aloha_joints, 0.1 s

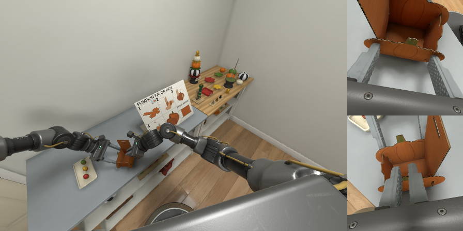R joints 39 3 -55 87 -54 -35 -132, 474 158 107, 17 73 -67, 97 -22 0, 11. L joints 83 42 -126 85 -26 32 -143, 493 237 68, -15 -64 -75, -97 23 0, 70. Torso joints 802. Base. Camera 128 -18 718, 67 -16 -72, -23 -97 0
[1.442, 0.737, -2.199, 1.486, -0.447, 0.566, -2.497, 0.63, 0.679, 0.049, -0.961, 1.527, -0.949, -0.603, -2.309, 0.10, 0.802, 0.000, 0.000, 0.000]

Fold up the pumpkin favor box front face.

[1.456, 0.759, -2.211, 1.464, -0.457, 0.605, -2.521, 0.63, 0.679, 0.049, -0.962, 1.528, -0.949, -0.604, -2.308, 0.19, 0.802, 0.000, 0.000, 0.000]
